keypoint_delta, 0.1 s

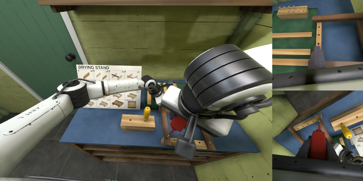R 157 310 156, 22 94 27, -76 -1 65, 42. L 221 481 346, 63 77 4, 5 1 -100, 0. Base. Head 5 45. Camera 1357, 0 71 71, 100 0 0

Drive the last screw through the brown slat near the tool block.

R501505501492500505508500493 L500510499495503494494504503
